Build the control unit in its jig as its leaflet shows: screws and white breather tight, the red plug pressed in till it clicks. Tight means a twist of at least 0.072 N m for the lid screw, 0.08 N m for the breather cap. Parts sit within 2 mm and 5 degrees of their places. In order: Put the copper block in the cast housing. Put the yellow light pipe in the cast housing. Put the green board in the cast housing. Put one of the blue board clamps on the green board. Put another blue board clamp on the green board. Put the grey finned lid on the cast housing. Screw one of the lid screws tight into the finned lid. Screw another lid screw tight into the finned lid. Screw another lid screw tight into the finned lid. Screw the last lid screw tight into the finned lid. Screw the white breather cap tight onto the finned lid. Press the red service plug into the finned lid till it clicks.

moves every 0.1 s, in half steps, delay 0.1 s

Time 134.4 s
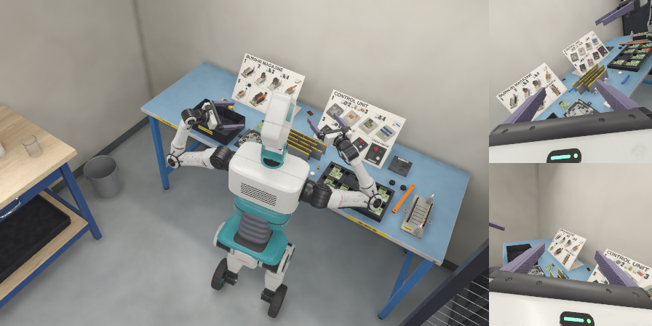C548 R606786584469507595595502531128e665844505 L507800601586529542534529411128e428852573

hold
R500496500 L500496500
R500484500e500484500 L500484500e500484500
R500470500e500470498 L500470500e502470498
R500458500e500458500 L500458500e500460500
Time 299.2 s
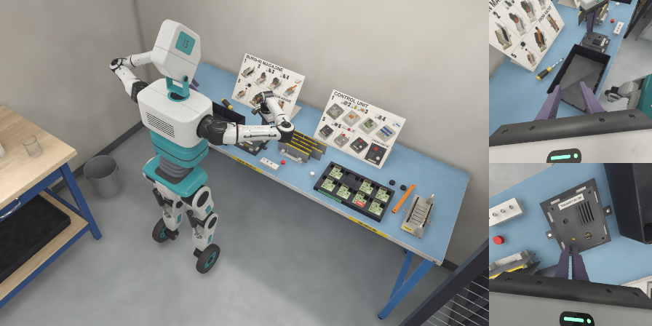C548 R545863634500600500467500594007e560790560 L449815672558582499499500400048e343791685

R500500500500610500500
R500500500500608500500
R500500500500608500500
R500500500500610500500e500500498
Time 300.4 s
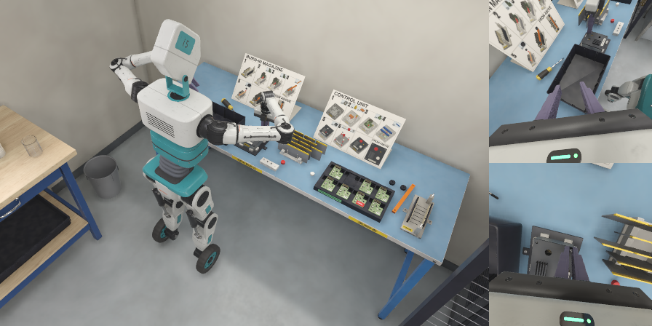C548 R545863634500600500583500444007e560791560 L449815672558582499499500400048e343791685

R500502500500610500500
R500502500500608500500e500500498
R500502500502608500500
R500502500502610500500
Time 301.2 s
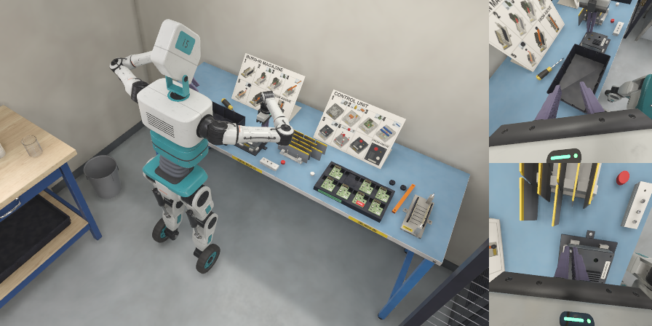C548 R545863634500600500436501423007e559794560 L449815672558582499499500400048e343791685

hold
R500502500500502500500
hold
hold
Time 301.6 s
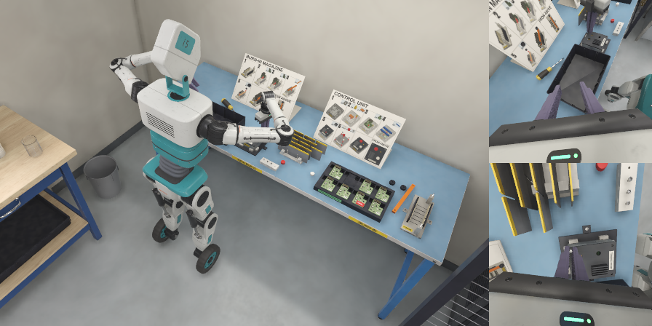C548 R545863634500600500423500436007e559794560 L449815672558582499499500400048e343791685

R500502500500500500514
R500502500500500500506
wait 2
R500500500
hold
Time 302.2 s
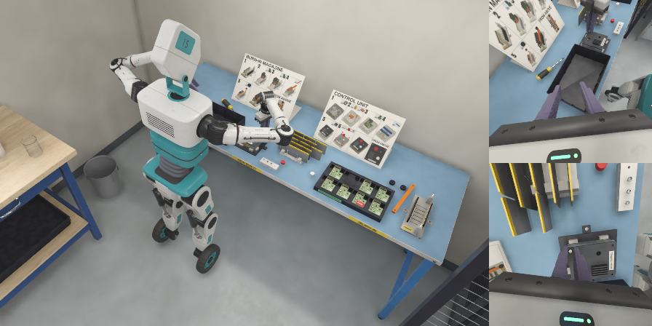C548 R545864634500600500423500436013e559794560 L449815672557582499499500400048e343791685

hold
hold
R500484500500498500500e502486500
R500468498500492500500
R502462488500462500500
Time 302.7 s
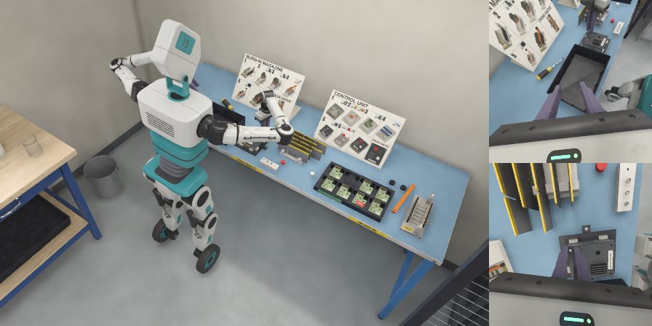C548 R546861634500600500424500435013e559793560 L449815672557582499499500400048e343791685

R504464474500430500500
R506472463500416500500
R506484454500414500512
R507490450500414500500
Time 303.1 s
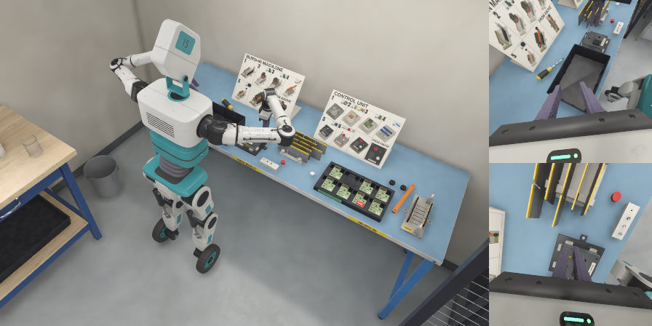C548 R546854627500600500466500406013e560790554 L449815672558582499499500400048e343791685

R507494450498414500500
R507498450498414500500
R507500450500416500500
R509500451500416500500
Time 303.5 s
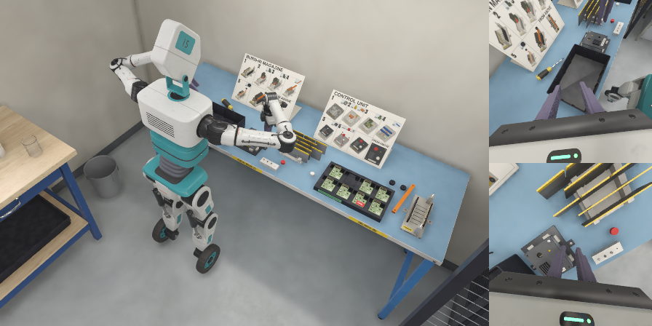C548 R548853616500600500531500405025e560788543 L449815672558582499499500400048e343791685

R509502451498414500500
R507502450498416500500
R506502452500418500500
R508504453500418500500
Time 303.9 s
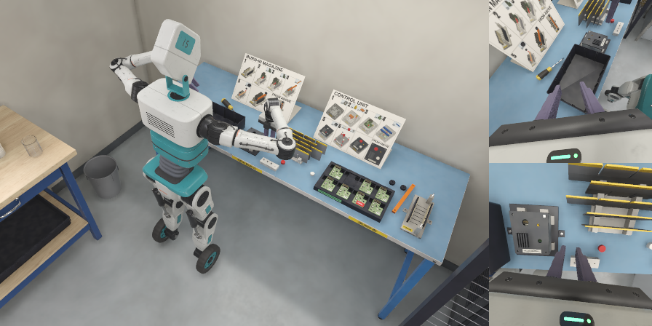C548 R550854605501600500582500443025e558788532 L449815672558582499499500400048e343791685

R508506453498418500500
R506506454498418500500
R506508454498418502500
R506512454500420502500
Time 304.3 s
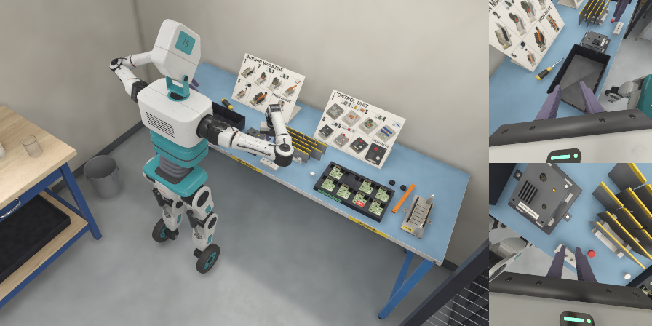C548 R551855595501600500600499502025e555786521 L449815672558582499499500400048e343791685

R508514457500420500500
R508518457498420500500
R506522463500422500500
R505524472500434500500
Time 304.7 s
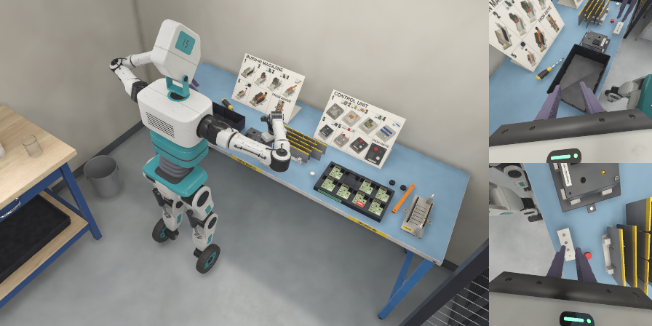C548 R553858585500600500581500559025e551785511 L449815672558582499499500400048e343791685

R503522484500450500500
R501514494500472500500
hold
hold
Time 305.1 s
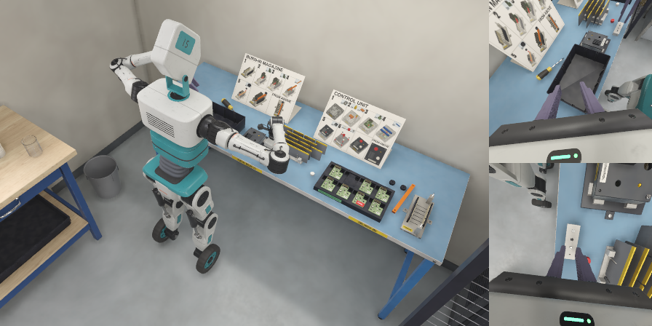C548 R553862582500600501559500581025e548784508 L449815672557582499499500400048e343791685

hold
R500510502
R502520500498500500500
R502524498
R502522500
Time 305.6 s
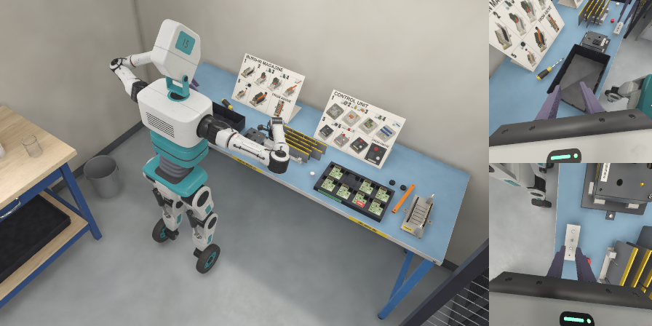C548 R553864582500600500559500581025e549784508 L449815672557582499499500400048e343791685

R500520502
R500518500
hold
R500502500
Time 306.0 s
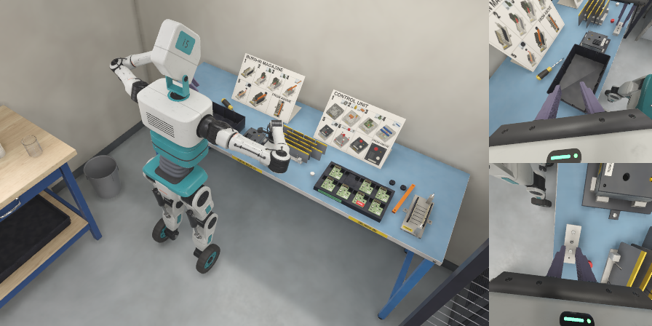C548 R553869582500600500559500581025e549785509 L449815672557582499499500400048e343791685

hold
R500500500500500500475
hold
hold
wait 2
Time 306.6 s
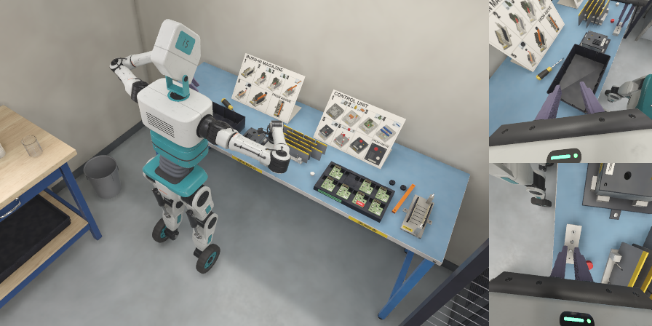C548 R553869582500600500559500581008e549785509 L449815672557582499499500400048e343791685

hold
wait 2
R499480504500494500500
R493458515500488500500
R480450547500476500500
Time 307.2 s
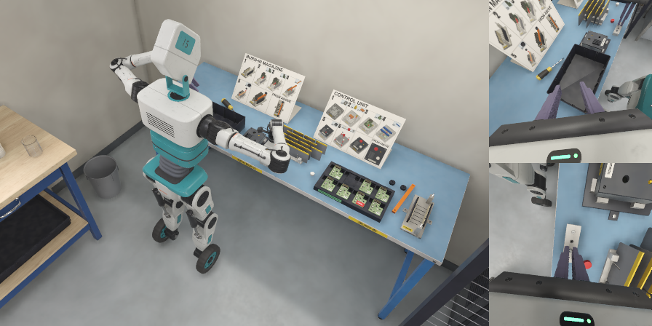C548 R553866583500600500556500583008e549785509 L449815672557582499499500400048e343791685

R468456582500462500500
R461466599498454500500
R458474604500454500500
R455482606500456502500
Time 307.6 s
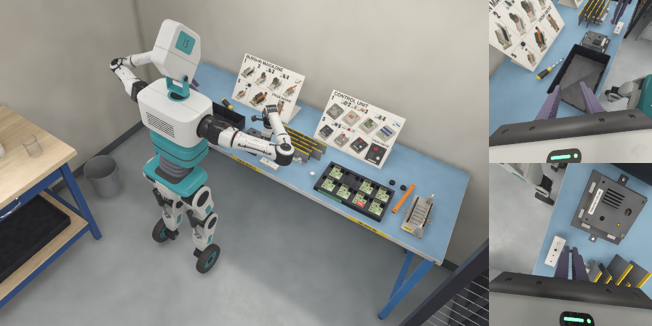C548 R546857601500600499530501595008e556789524 L449815672557582499499500400048e343791685

R457486606500456500500e518512619
R457490606502454500500e506508619
R457492606502454500500e496506617
R455500606502456500500
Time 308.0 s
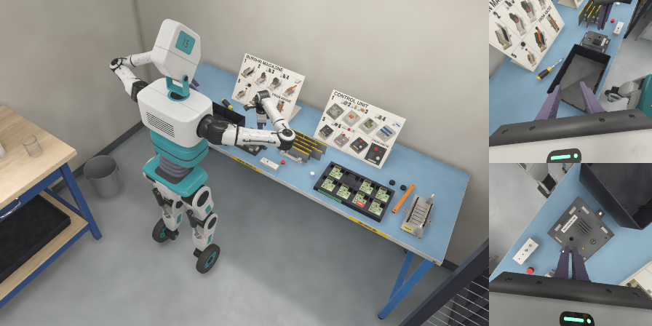C548 R536854625500600499495501600008e560792551 L449815672557582499499500400048e343791685

R458508602502458500500
R468520580502464500500
R479530551502472498500
R490522525502484498500
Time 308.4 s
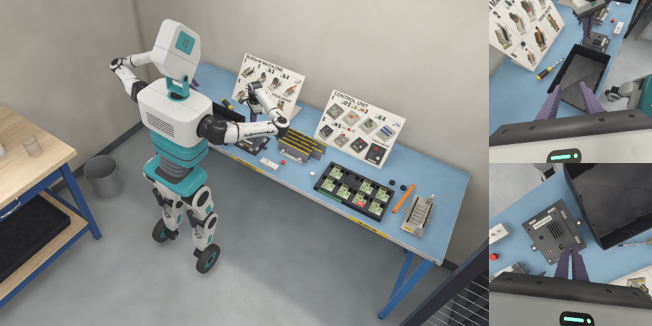C548 R528857644500600498466501594008e556794574 L449815672557582499499500400048e343791685

R499508508502496500500
hold
hold
R500502498
